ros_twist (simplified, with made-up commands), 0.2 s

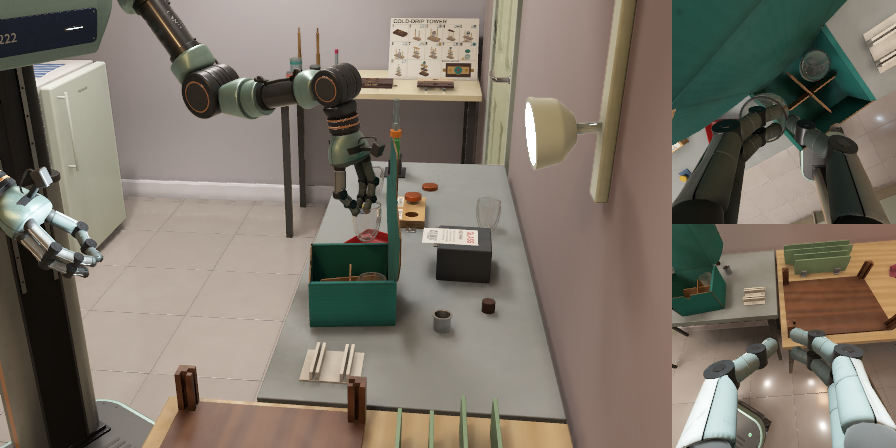R 499 -221 1042, 70 37 -62, 47 -88 0, 13, tips 0 -16 145, 12 15 146, -12 15 147. L 626 289 988, 17 4 -98, -10 -99 -6, 2, tips 0 10 145, 12 -9 146, -12 -9 146. Base. Camera 1393 -782 1521, -56 73 -40, 80 60 -1

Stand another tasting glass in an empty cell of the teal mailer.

right_twist: {linear: {x: 0.000, y: 0.000, z: 0.000}, angular: {x: 0.00, y: 0.00, z: 0.00}}
right_gripper: {position: 0.013}
right_thumb: {thumb_x: 0.000, thumb_y: 0.000, thumb_z: 0.000}
right_index: {index_x: 0.000, index_y: 0.000, index_z: 0.000}
right_middle: {middle_x: 0.000, middle_y: 0.000, middle_z: 0.000}
left_twist: {linear: {x: 0.075, y: -0.038, z: 0.001}, angular: {x: 0.01, y: -0.01, z: -0.07}}
left_gripper: {position: 0.000}
left_thumb: {thumb_x: 0.000, thumb_y: 0.000, thumb_z: 0.000}
left_index: {index_x: 0.000, index_y: 0.000, index_z: 0.000}
left_middle: {middle_x: 0.000, middle_y: 0.000, middle_z: 0.000}
cmd_vel: {linear: {x: 0.000, y: 0.000}, angular: {z: 0.00}}
